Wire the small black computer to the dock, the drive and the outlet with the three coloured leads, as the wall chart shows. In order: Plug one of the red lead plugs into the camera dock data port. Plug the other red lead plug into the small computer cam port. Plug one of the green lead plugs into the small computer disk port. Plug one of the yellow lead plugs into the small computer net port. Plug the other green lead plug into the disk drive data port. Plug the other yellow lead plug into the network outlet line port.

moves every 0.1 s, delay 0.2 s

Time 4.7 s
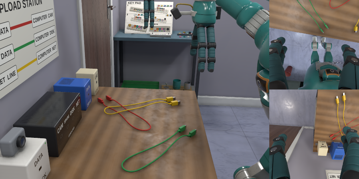C522 R516543548500600500501500400126t500425646i512574647m488574647e581505578 L545548431500600500499500600126t500575645i512426647m488426647e571504362

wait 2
L501501502501500499500
L503502505504500498500
L505503508506500496500
L507504510509499494500
L509504513511498493500
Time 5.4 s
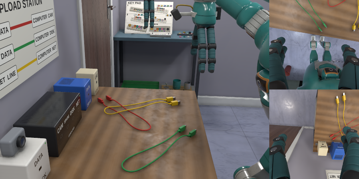C522 R516543548500600500501500400126t500425646i512574647m488574647e581505578 L546549433504600505499495600126t500575645i512426647m488426647e570505361

L511503516513498492500e502506493
L512501520516497490500e504506491
L512498522519496489500e503509490
L512495523521494487500e503512488
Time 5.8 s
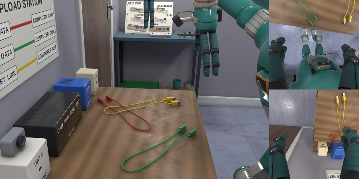C522 R516543548500600500501500400126t500425646i512574647m488574647e581505578 L551550441515596525494476597126t500575645i512426647m488426647e571508358

L511491524522492486500e504512488
L508486525523490485500e505513487
L504480524525488484500e506514486
L498475522526485483500e507515485
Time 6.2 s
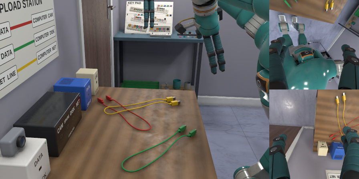C522 R516543548500600500501500400126t500425646i512574647m488574647e581505578 L556545452529577557475449582126t500575645i512426647m488426647e573513353

L490472518526482482500e508516485
L481469513526480480500e510515484
L472469507526477479500e511514485
L462471499525473478500e513515484
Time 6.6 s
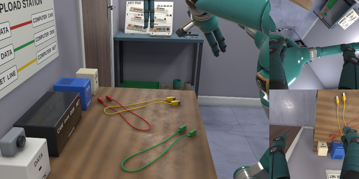C522 R516543548500600500501500400126t500425646i512574647m488574647e581505578 L552532461526541588441435548126t500575645i512426647m488426647e576520347

L454476490523471477500e515513484
L446482480521469476500e516511485
L441492471519467474500e516511486
L439503464517466473500e514511488
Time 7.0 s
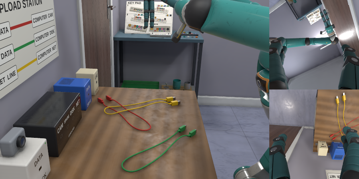C522 R516543548500600500501500400126t500425646i512574647m488574647e581505578 L531520457492504600411454494126t500575645i512426647m488426647e582525340

L442513460513467474500e511510491
L448521461510471475500e507508494
L456528466507474476500
L464534470503477476500e498510499
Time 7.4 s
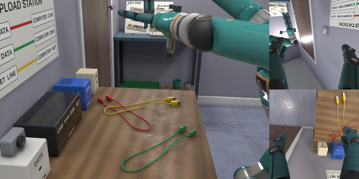C522 R516543548500600500501500400126t500425646i512574647m488574647e581505578 L505525441446497584416497446126t500575645i512426647m488426647e587529336

L471539470500480476500e498506500
L477544467496481477500e498506500
L484546463490482477500e500504499
L492546459485485478500e500502500
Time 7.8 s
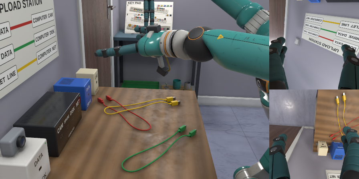C522 R516543548500600500501500400126t500425646i512574647m488574647e581505578 L490543426425521563441523422126t500575645i512426647m488426647e586532336

L501542458482489479500e503501498
L509536459482492479500e504498498
L515531463483496479500e501499500
L518524468484499480500e500500500
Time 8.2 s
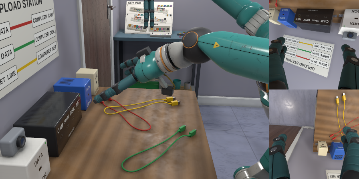C522 R516543548500600500501500400126t500425646i512574647m488574647e581504578 L490563408429558539463517409126t500575645i512426647m488426647e588532335

L520518473486501481500
L520511477488503483500
L518505481490504484500
L517500484491504485500
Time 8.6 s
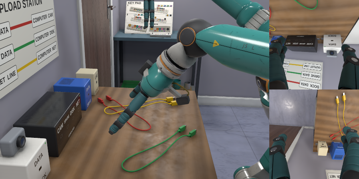C522 R516543548500600500501500400126t500425646i512574647m488574647e581504578 L499572395449582525465507407126t500575645i512426647m488426647e588532335

L516497487492504486500
L515495489494504488500
L514494491495504489500
L513493492496504490500
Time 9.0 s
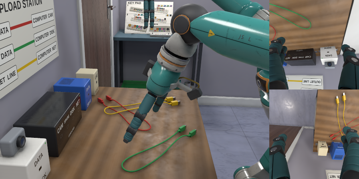C522 R516543548500600500501500400126t500425646i512574647m488574647e581504578 L507571389469593518459504409126t500575645i512426647m488426647e586530336

L512493493497504491500
L511494494497504492500
L509495496498503494500e496502502
L506496497499503495500
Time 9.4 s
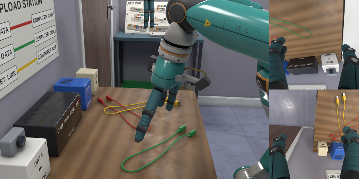C522 R516543548500600500501500400126t500425646i512574647m488574647e581504578 L513568385483597514454505411126t500575645i512426647m488426647e584529338

L504498498499502496500
L503498499
hold
hold
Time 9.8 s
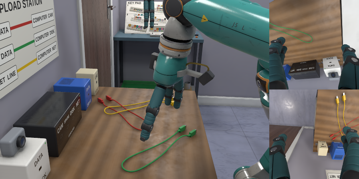C522 R516543548500600500501500400126t500425646i512574647m488574647e581505578 L515567384488598513452506413126t500575645i512426647m488426647e583529338

hold
B500499499
B502495494
B503490487
B505484480
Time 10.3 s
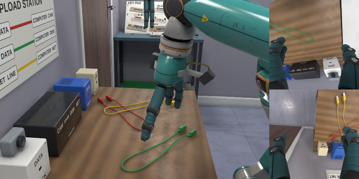C522 R516543549500600500500500400126t500425646i512574647m488574647e581505579 L514567385488598514451506413126t500575645i512426647m488426647e582529339

B507478473
B508474468
B508471464
B509468460
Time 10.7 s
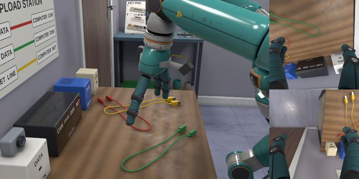C522 R520543568500600500492500400126t500425646i512574647m488574647e588505593 L506567405489598514445506417126t500575645i512426647m488426647e570529354

B510466457
B510464455
B510464455
B510465457
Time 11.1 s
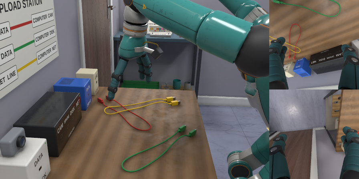C522 R531543599500600500480500402126t500425646i512574647m488574647e601505614 L495567440492598516434506425126t500575645i512426647m488426647e552529380

B510467459
B509470463
L500500500 B507474467
B506478472
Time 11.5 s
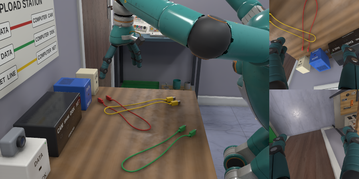C522 R545543628500600500467500405126t500425646i512574647m488574647e616505634 L489567474494598516425506434126t500575645i512426647m488426647e538529408

B505483478
B504488485
B502494492
hold
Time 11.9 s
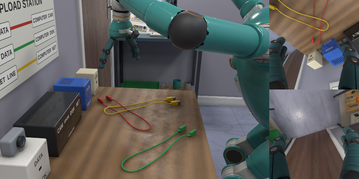C522 R554543643500600499461500408126t500425646i512574647m488574647e626505644 L488567494495598517421506439126t500575645i512426647m488426647e532529424

hold
hold
hold
hold
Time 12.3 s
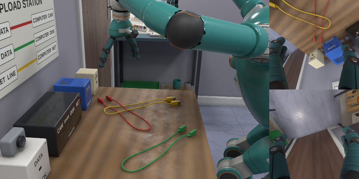C522 R555543643500600500460500408126t500425646i512574647m488574647e627505644 L488567494495598517421506439126t500575645i512426647m488426647e532529424

hold
hold
L496503503t500496500i500504500m500504500
L492505506t500488500i500512500m500512500
L488508508t500488500i500512500m500512500
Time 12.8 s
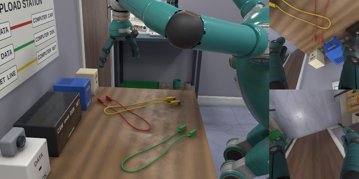C522 R555543643500600500460500408126t500425646i512574647m488574647e627505644 L488567494495598517421506439126t500575645i512426647m488426647e531530425

L486510509t500490500i500511500m500511500
L484512510t500493500i500511500m500511500
L484512511t500494500i500511500m500511500
L485513511500501500500t500494500i500511500m500511500
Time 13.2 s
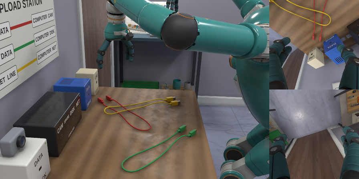C522 R555543643500600500460500408126t500425646i512574647m488574647e627505644 L483571498495598517421506439105t500562646i512440647m488440647e528532430

L486514510t500494500i500511500m500511500
L487516508t500493500i500511500m500511500
L489518507t500492500i500511500m500511500
L493520505t500492500i500512500m500512500
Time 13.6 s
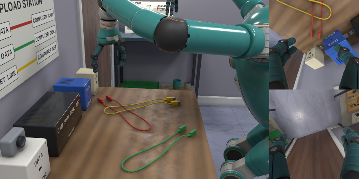C522 R555543644500600500460500408126t500425646i512574647m488574647e627505644 L476577503496598517420507440085t500555646i512453647m488453647e524536436

L495522503t500491500i500512500m500512500
L496521502t500491500i500512500m500512500
L498521502t500491500i500512500m500512500e499504501
L499519501t500490500i500513500m500513500
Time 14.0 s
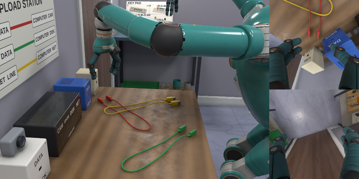C522 R555543643500600500460500408126t500425646i512574647m488574647e627505644 L473586505495598517420507440062t500545646i512466647m488466647e523540438

L499515500t500488500i500506500m500506500
L500513500t500488500i500506500m500506500
L500508500t500487499i500504499m500504499
L500504500t500497499
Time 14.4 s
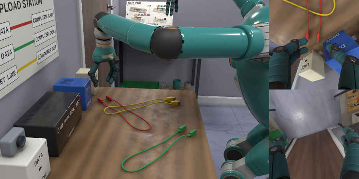C522 R555543643500600500460500408126t500425646i512574647m488574647e627504644 L472594505495598517420507440038t500533646i512478647m488478647e523541438

Lt500491497i500509497m500509497
Lt500495500i500501500m500501500
Lt500496501
L500501500t500498501i500499501m500499501
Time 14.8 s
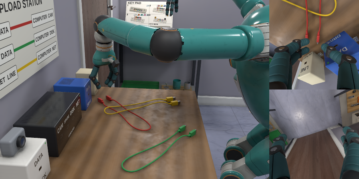C522 R555543643500600500460500408126t500425646i512574647m488574647e627504644 L472595505495598517420506440022t500523644i512484645m488484645e523542438

L497507501500501500500t500499500i500501500m500501500
L492517503t500494498i500505499m500505499
L491524503t500499500i500499500m500499500
L493525502t500496499i500502500m500502500
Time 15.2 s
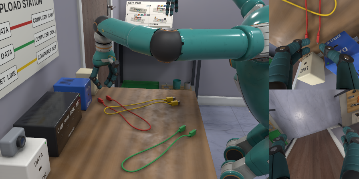C522 R555543643500600500460500408126t500425646i512574647m488574647e627504644 L471597506495598517420506441019t500520645i512484646m488484646e522544439

L496522501t500500501i500498501m500498501
L498517501t500500501
L498511500
Lt500502501
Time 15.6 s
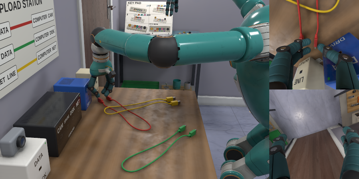C522 R555543643500600500460500408126t500425646i512574647m488574647e627504644 L469607507495598517420506441015t500516645i512485646m488485646e522548441

L499501500
hold
hold
hold
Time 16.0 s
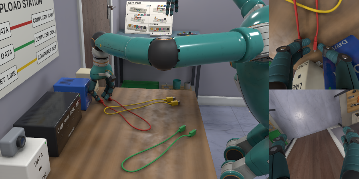C522 R555543643500600500460500408126t500425646i512574647m488574647e627504644 L469609507495598517420506440016t500517646i512484647m488484647e522549441

L498501500
L498502500
L498503500t500502500
L498504500
L498504500500501499500t500502499
L499500500500500500500
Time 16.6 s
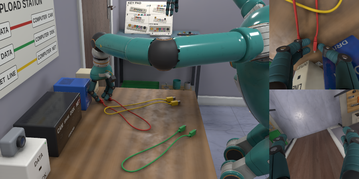C522 R555543643500600500460500408126t500425646i512574647m488574647e627504644 L469610507494598517420506440016t500517646i512484647m488484647e522549441

hold
L498499500500501499500
hold
Lt500502501
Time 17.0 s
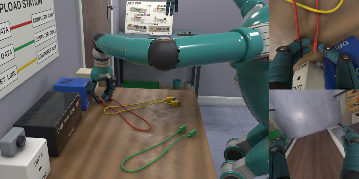C522 R555543643500600500460500408126t500425646i512574647m488574647e627504644 L469611507494598517420505440016t500517645i512484647m488484647e522549441

L498499500
L497499500500501499500
L496499500501502498500
L495500500
L499501500500500500500t500503501
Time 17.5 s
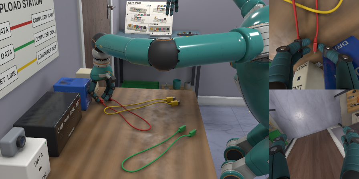C522 R555543643500600500460500408126t500425646i512574647m488574647e627504644 L469610506495598517420506441016t500517645i512484647m488484647e522549441

hold
hold
hold
hold
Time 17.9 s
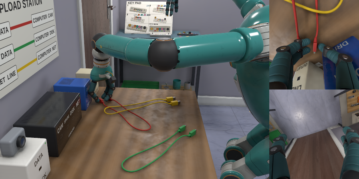C522 R555543644500600500460500408126t500425646i512574647m488574647e627504644 L469611506494598517420506440018t500519646i512484647m488484647e522549440

Lt500501500
hold
L498500501t500501499
L497501501500501499500
L497502501t500501499
L499501500500500500500t500501500
L498500500500501499500
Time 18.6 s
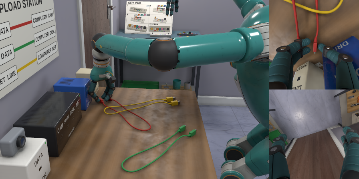C522 R555543643500600500460500408126t500425646i512574647m488574647e627504644 L469611507494598517420505440016t500517645i512484647m488484647e522550441

L498500500
hold
Lt500502501
hold
hold
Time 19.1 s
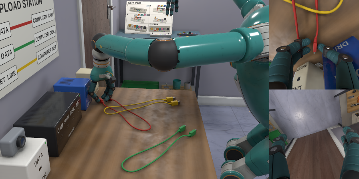C522 R555543643500600500460500408126t500425646i512574647m488574647e627504644 L469611506494598516420505440017t500518646i512484647m488484647e522550441

L497500501500496499500
L497499501500490500500
L498499501499491500500
L499499501
Lt500499500
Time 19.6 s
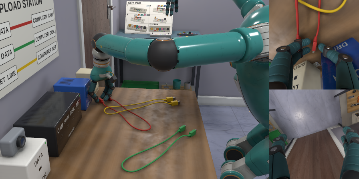C522 R555543644500600500460500408126t500425646i512574647m488574647e627504644 L468611507492599515427505432018t500519646i512484647m488484647e521549441

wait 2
L501500500
L503501499500499500500
L503501499
L502502499
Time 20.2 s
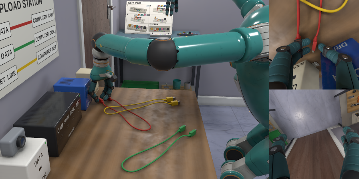C522 R555543644500600500460500408126t500425646i512574647m488574647e627504644 L468611507493599515427505432017t500518646i512484647m488484647e522549441

L501504500
L500504500
L500504500
L500505501
